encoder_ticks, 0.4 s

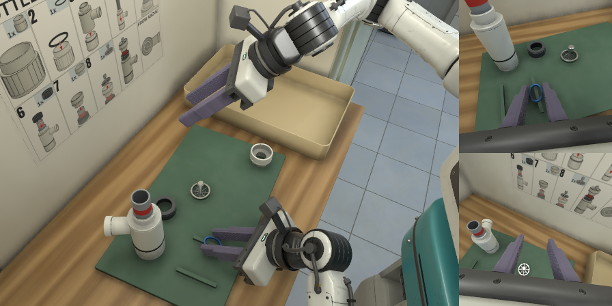R joints 94 56 -80 122 60 -80 -116, 552 -217 246, 69 3 -73, 4 -100 0, 50. L joints 36 10 -70 111 -2 -83 -124, 471 -71 32, 70 -26 -66, -35 -94 0, 31. Torso joints 389. Base. Camera 423 278 711, 7 -65 -75, -98 -18 7
3112,2684,1140,3432,2727,1132,731,50,2452,2167,1248,3313,2031,1100,634,31,389,0,0,2048

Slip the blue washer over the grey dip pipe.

3112,2684,1140,3432,2727,1133,731,50,2452,2169,1248,3314,2031,1100,633,12,389,0,0,2048
